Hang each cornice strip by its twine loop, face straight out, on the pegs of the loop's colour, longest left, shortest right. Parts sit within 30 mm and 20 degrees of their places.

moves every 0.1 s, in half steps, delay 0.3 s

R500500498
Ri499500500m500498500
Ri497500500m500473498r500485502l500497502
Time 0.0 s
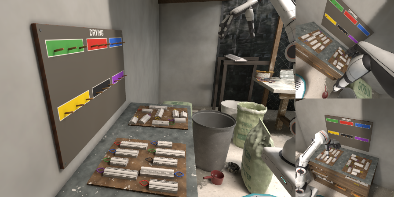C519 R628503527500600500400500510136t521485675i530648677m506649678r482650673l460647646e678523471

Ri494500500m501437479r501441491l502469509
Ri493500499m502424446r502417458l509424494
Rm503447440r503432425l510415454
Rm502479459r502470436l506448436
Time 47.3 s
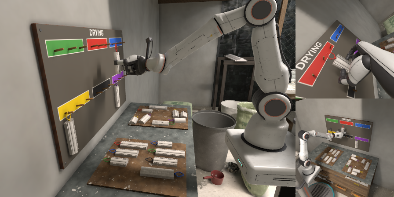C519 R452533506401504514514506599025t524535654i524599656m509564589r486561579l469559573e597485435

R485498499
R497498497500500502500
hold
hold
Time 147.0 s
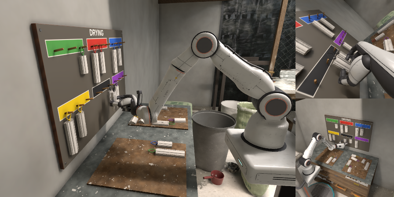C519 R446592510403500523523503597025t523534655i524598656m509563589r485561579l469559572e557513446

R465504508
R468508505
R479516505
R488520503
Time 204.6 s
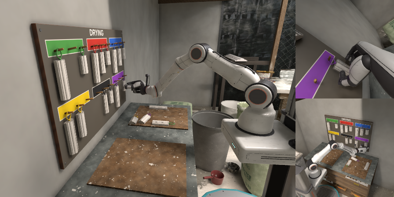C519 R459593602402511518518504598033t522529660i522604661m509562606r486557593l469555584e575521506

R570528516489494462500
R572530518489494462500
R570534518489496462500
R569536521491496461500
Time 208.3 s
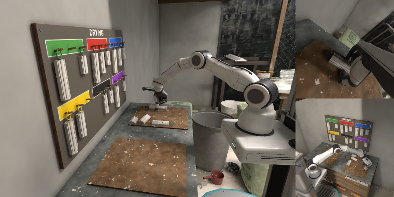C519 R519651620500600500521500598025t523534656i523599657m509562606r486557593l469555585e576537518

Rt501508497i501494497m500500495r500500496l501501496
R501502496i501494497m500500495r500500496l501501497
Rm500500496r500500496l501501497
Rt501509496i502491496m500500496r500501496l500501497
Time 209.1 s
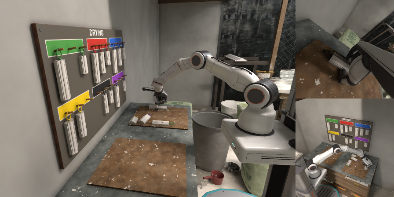C519 R519651620500600501520500598024t523535656i524599657m509561595r486558584l470558576e576537518

R493424471498498517500m500502498r500502498l500501498
R485420456495498524500
R480424443492498529500
R476432434491498533500m500501499r499502499
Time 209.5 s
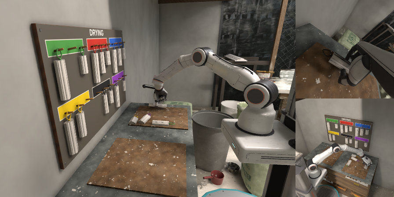C519 R518641617494600501520500598024t524535655i524599657m509562590r486558581l469559573e580525514

R475442430490498535500
R474450426490498535500
R474454424490498535500
R471458421492500537500
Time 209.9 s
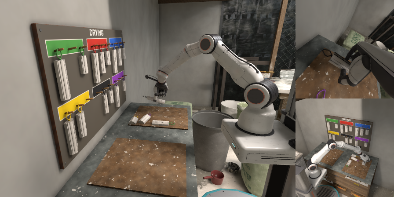C519 R512626605473596496517509598025t524535654i524599657m509564589r486561579l469560572e587509505

R469462421494502536500
R467466415494502536500
R465470412494502534500
R462474410496504534500
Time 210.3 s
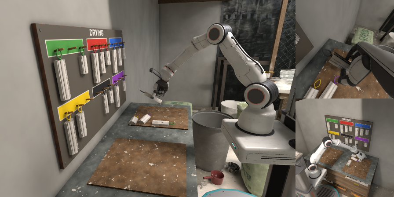C519 R504617588449585491513518597025t524535654i524599657m509564589r485561579l469560572e594499496

R459476407498504533500
R456480402500506533500
R451478399499506531500
R452478402501506529500
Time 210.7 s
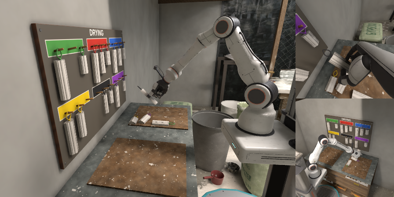C519 R496609571429569490510524597025t524535654i524599657m509564589r485561579l469560572e597493488

R454478404505504528500
R455480406506504525500
R453482406508504525500
R451484405509504522500
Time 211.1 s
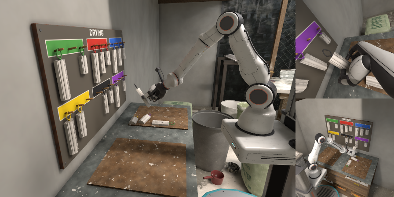C519 R485604550415552495510525596025t524535654i524599656m509564589r485561579l469560572e595491479

R451486405511504522500
R449484407513504521500
R447486408513504520500
R445486408515506519500
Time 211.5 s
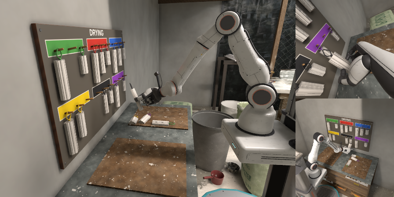C519 R474600530407537502510520597025t523535654i524599656m509564589r485561579l469560572e588492471

R443488409517506519500
R439490410517508519500
R438492414517510519500
R440494420517510519500
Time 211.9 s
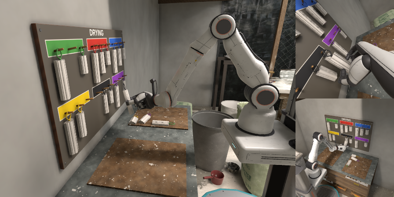C519 R463596511403523510512511599025t523535654i524599656m509564589r485561579l469560572e576498461

R442494431513510520500
R450496454508508517500
R459498475505506513500
R476498493
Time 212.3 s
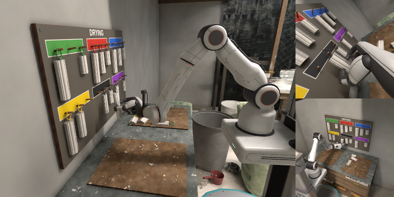C519 R449594493402508519519501598025t523535654i524599656m509564589r485561579l469560572e563511450

R494498499501500504500
hold
hold
hold
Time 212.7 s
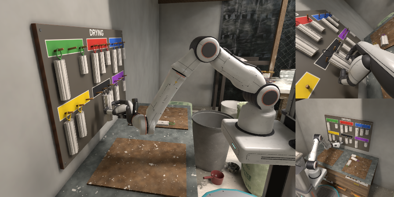C519 R441594488403500523523499597025t523535654i524599656m509564589r485561579l469560572e558517447

Rt502508499
R501498504
hold
R501498504
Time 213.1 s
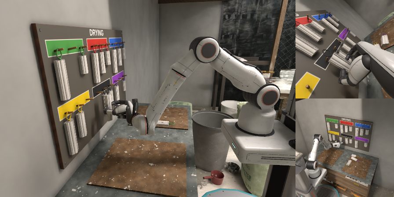C519 R442594488403500523523499597026t524535654i524599656m509564589r485561579l469560572e558517447

hold
R502496501
hold
R497500503
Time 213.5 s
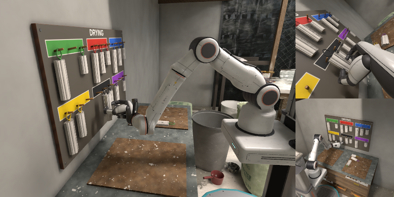C519 R442594488403500523523499597026t524534655i524598656m509564589r485561579l469560572e558517448

R485508506
R473512508
R467512510
R465508508500498500500
R467510508
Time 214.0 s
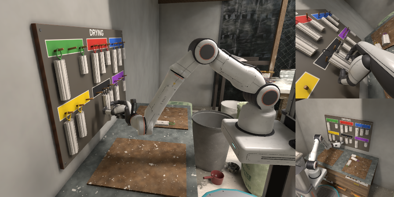C519 R438595489403500523523499597026t524534655i524598656m509564589r485561579l469560572e556520448

R473512508
R483520506500500498500
R493520504
hold
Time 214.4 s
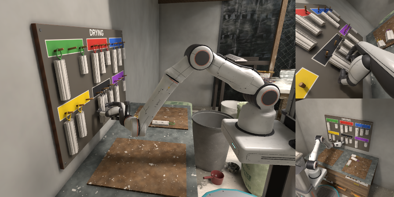C519 R430598491403499523523499597026t524534655i524598656m509564589r485561579l469560572e552526449

hold
hold
hold
Rt501507498i501493497
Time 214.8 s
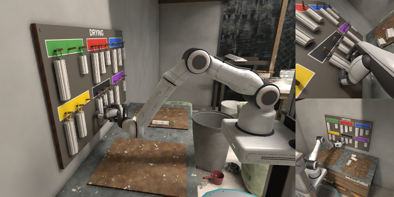C519 R429601491403500523523499597026t524534655i524598656m509564589r485561579l469560572e551529449

Rt500503499i500497499
Rt500499500i500501500
Rt500499500
Rt500498500i500502500
Rt500498500i500502501
Rt500498501i499502502
Rt500498502m500499502r500499501l500499501
Rt500499501m500499508r500498506l501498505
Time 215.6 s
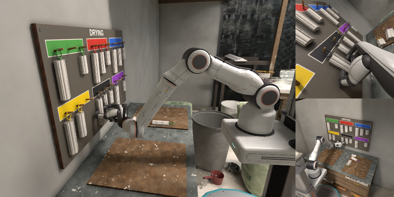C519 R429601491403500523523499597030t523531655i524601657m509564589r485561579l469560572e551528449

Rm500497511r501498505l501497507
Rt500501500m500498511r501498509l501496506
R504498499t499501500m500499508r500500505l501497505
Rr499500505l501498504
R504498501m500501503r499500503l501500503
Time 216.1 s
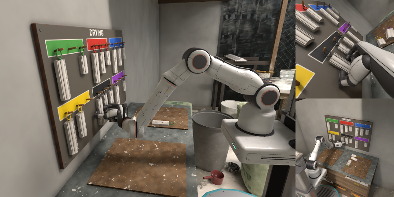C519 R429601491403500522522499597031t524530657i523602658m509562598r486559585l469557578e551528449

Rr500500503
Rr500499502l500501502
Rr500499502
R504498501t499498504i499502504
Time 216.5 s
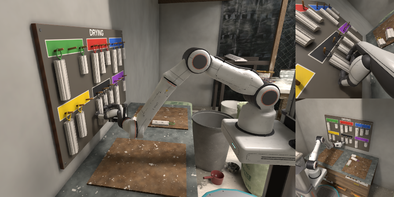C519 R429601491403500522522499597030t523531657i523602658m509562605r486558591l470555583e551528449

R520498499
R539498501501498498500t499499502i499501502
R557500507504494491500
R570502516508488484500
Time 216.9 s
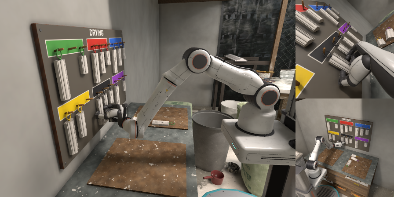C519 R431601491403500523523499597033t522529660i522604662m509562605r486557593l469555584e552527449

R570504526511482477500
R562504535514480472500
R557506540513480470500
R555508542514480472500
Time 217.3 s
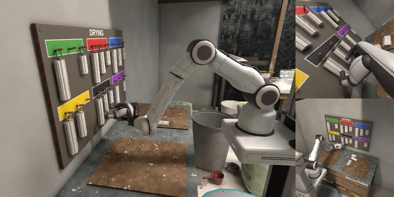C519 R444602494402511515514491599033t522529660i522604662m509562606r486557594l469555584e558517453

R555510549514478472500
R552514555513478470500
R551514558513480470500
R549516560513480470500
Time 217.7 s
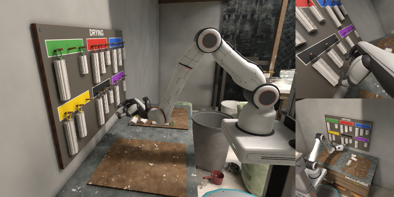C519 R456606502405531502495479598033t521529660i522604662m509562606r486557594l469555584e567506463

R546516563513480470500
R543518568513478470500
R541518566514478472500
R541520568513480470500
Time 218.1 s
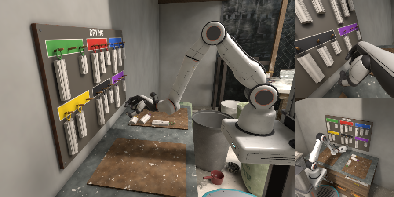C519 R467611515415552492475472593033t521529660i522604662m509562606r486557594l469555584e577500475

R536520565513480470500
R534520566515480470500
R532522566516480472500
R530522565516480472500
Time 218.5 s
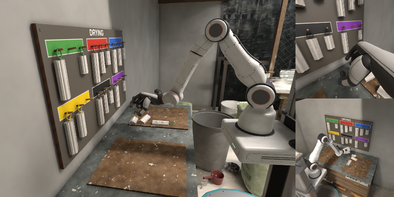C519 R475617529430570486454471584033t521529660i522604662m509562606r486557594l469555584e584498484

R527524561513478470500
R522524556513480470500
R521524555515480470500
R519524547514480472500
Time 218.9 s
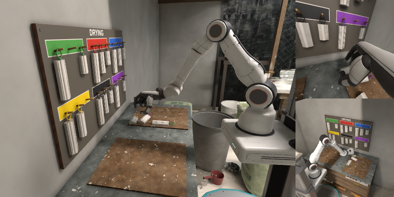C519 R482624543449585485436474572033t521529660i522604662m509562606r486557594l469555584e588499491

R516520541514482474500
R512520534513482476500
R509518529513484478500
R508518525511486479500
